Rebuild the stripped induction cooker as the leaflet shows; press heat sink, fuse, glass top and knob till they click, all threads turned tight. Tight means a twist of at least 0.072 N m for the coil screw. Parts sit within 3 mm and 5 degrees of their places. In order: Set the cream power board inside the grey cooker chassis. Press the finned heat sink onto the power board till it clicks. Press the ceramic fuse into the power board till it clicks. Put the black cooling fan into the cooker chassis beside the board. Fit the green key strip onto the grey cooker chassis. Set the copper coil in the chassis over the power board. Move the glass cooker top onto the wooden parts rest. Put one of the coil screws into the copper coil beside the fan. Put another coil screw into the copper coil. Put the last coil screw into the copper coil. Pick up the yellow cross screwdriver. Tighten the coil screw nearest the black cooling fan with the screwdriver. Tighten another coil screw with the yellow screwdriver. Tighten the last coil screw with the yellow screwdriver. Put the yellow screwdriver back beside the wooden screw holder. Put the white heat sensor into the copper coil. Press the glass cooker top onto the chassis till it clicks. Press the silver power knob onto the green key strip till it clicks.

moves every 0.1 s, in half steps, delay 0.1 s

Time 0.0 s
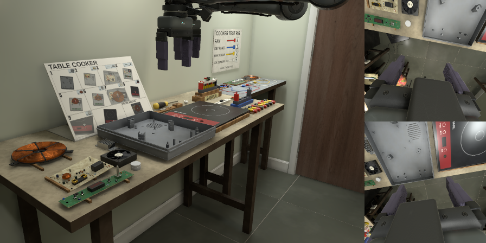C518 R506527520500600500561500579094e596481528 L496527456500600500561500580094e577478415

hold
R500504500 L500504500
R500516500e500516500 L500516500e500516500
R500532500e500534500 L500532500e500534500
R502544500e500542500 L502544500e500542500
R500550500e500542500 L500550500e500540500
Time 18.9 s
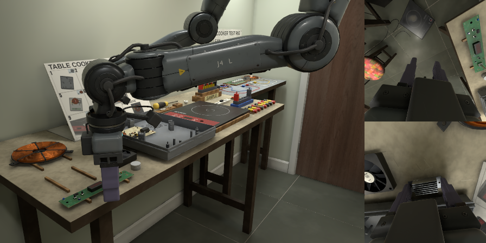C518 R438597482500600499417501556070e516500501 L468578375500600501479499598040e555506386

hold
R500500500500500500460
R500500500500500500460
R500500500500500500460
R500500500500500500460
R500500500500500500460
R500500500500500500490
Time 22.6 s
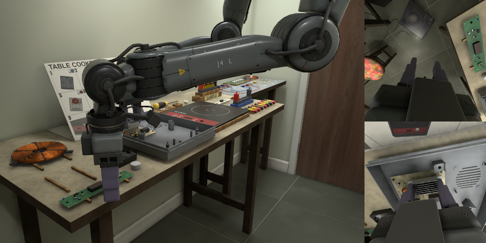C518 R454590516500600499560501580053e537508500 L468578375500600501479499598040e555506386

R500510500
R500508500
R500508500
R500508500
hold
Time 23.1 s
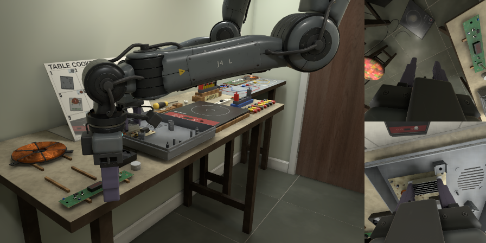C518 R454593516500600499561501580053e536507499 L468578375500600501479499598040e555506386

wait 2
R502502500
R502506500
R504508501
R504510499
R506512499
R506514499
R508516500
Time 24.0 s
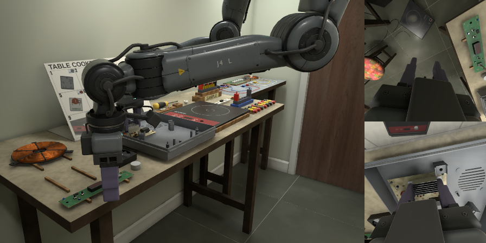C518 R454593516500600499561501580053e536507499 L468578375500600501479499598040e555506386

R508518500
R510520500
R510522500
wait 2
R508516500
R506508499
R504502501
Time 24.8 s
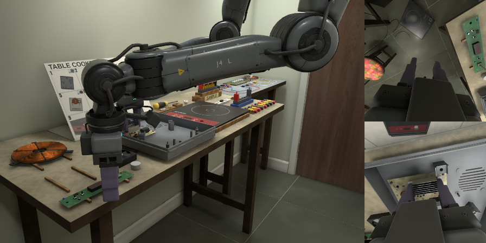C518 R454593516500600499561501580053e536508499 L468578375500600501479499598040e555506386

R502496500
hold
hold
R500498500
hold
R500498500500500500510
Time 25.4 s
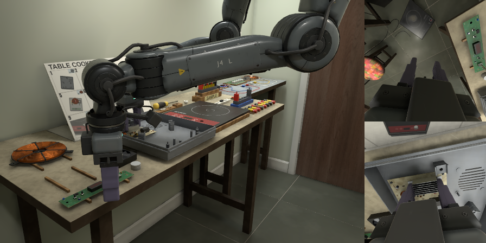C518 R454593515500600499561501580053e536508499 L468578375500600501479499598040e555506386

R500500500500500500509
R500500500
hold
hold
hold
R500496500
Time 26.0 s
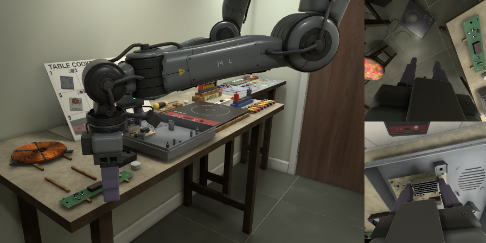C518 R454593516500600499561501579062e536508499 L468578375500600501479499598040e555506386

R500478500
R500460500
R500454500
R502456500
R500472500
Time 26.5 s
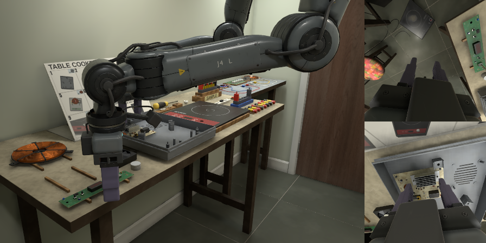C518 R454584515500600499561501579062e539508500 L468578375500600501479499598040e555506386

hold
hold
R525500541500484500468
R552498583500470500500
R566498602500466500500
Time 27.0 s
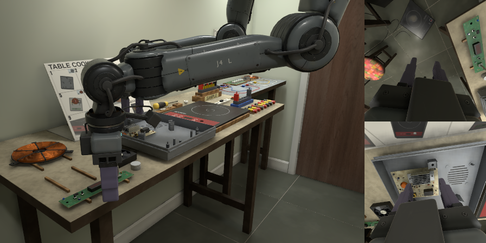C518 R459581524500600499551501586062e545509503 L468578375500600501479499598040e555506386

R561498597500466500500
R558498592500466500500
R559496597500466500500
R561496597502466500500
R560498595502466500500
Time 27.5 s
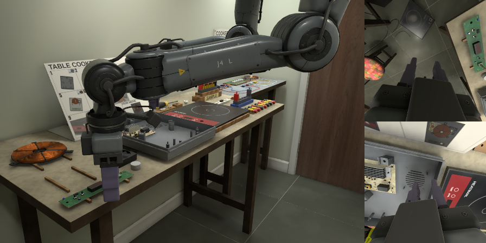C518 R475581549500600499523501597030e552510505 L468578375500600501479499598040e555506386

R560498595500466500500
R557496598500464500500
R548496601502460500500
R535496604502456498500
R507498603500458498500
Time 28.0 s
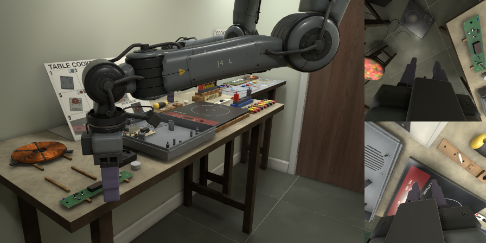C518 R491580579500600499482501598030e550509514 L468578375500600501479499598040e555506386

R473498601500464500500
R439498586502466500500
R426500570502468500500
R450510537500480500500
R484518511
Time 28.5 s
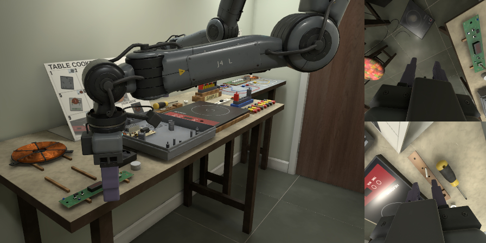C518 R479580600500600500454501589030e538503534 L468578375500600501479499598040e555506386

R501516496
hold
hold
hold
R503526496500508502488
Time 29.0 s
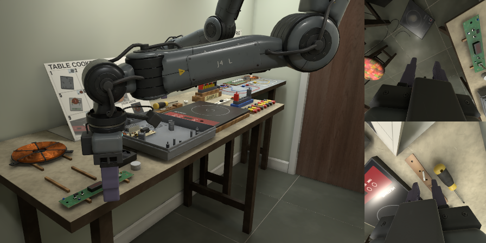C518 R478582600501600500454501589030e536501537 L468578375500600501479499598040e555506386

R503552494499514504500
R501558496
R498550500
R500536502
R500524500
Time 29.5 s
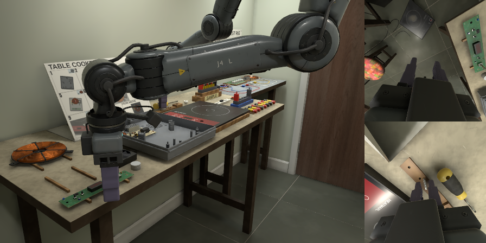C518 R478595599499600499459501591018e534499540 L468578375500600501479499598040e555506386

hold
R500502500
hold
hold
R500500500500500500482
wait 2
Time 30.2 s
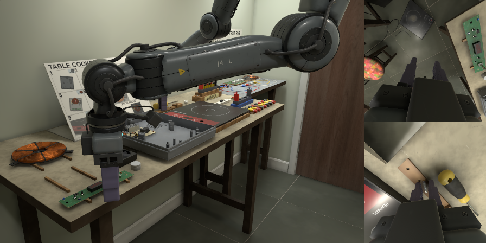C518 R479597599499600499459500591018e532498542 L468578375500600501479499598040e555506386

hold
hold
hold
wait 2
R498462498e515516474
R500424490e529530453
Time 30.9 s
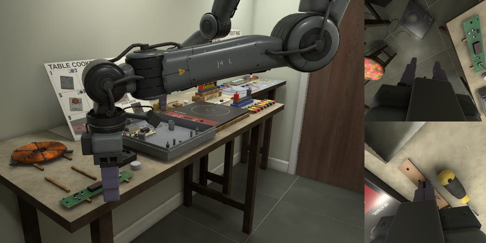C518 R478596599499600499459500591005e532498542 L468578375500600501479499598040e555506386

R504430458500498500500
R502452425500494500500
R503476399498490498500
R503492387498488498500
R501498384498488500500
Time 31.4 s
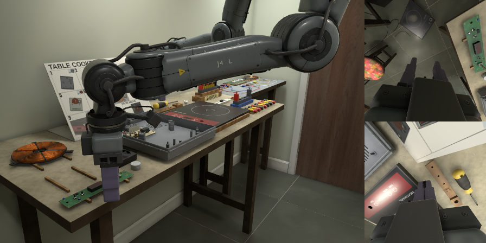C518 R478582578499600500453500588005e544508520 L468578375500600501479499598040e555506386

R502500382498488500500
R501502384500488500500
R501502384500488500500
R501502384498488500500
R501500386498488500500
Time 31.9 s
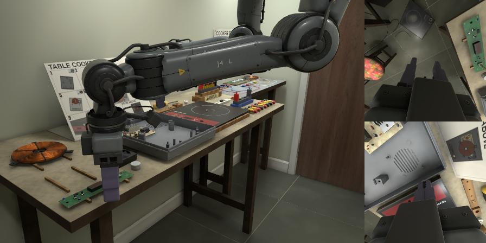C518 R479582546499600500443500582005e558510506 L468578375500600501479499598040e555506386

R501500386500488498500
R503500387500488498500
R503500389498488500500
R501500386498488500500
R499500386500488500500
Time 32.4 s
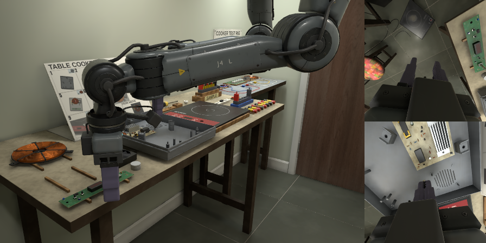C518 R479582514500600500434500575005e567509505 L468578375500600501479499598040e555506386

R499500388500488500500
R486500392498486500500
R467500404498482500500
R436502460500482500500
R415506519500486500500
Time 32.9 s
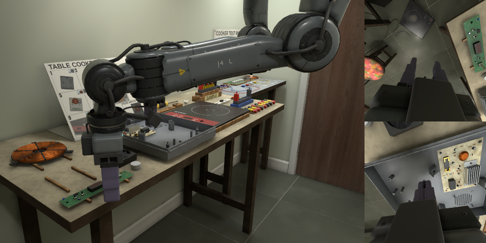C518 R471582489500600500424500565005e558510508 L468578375500600501479499598040e555506386

R425522543498490500500
R451540536500494500500
R478542518
R493530507
R500516502
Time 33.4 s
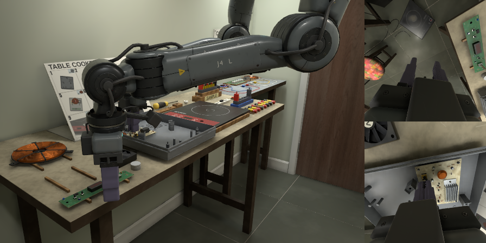C518 R459590496501600500420501561005e545509508 L468578375500600501479499598040e555506386

hold
hold
hold
R500502500
R500506498
R500508498
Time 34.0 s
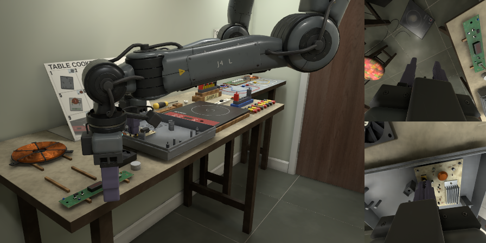C518 R459591497501600500421500561005e544509508 L468578375500600501479499598040e555506386

R500510500
R500508500
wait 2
R500502500500500500510
R500502500500500500506
hold
